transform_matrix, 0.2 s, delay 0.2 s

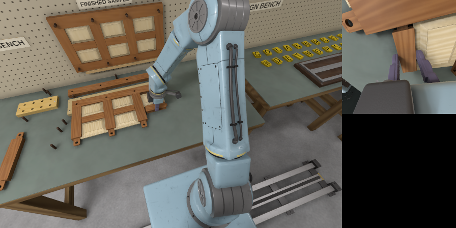R 492 74 27, -1 12 -99, 100 0 -1, 33. Base. Camera 10 162 635, 56 -19 -80, -31 -95 0
matrix: 0.001 1.000 -0.006 0.492 0.993 0.000 0.121 0.074 0.121 -0.006 -0.993 0.027; gripper: 0.033
base: 0.000 0.000 0.000

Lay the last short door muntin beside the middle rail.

matrix: 0.004 1.000 -0.007 0.509 0.993 -0.003 0.121 0.079 0.121 -0.007 -0.993 0.027; gripper: 0.024
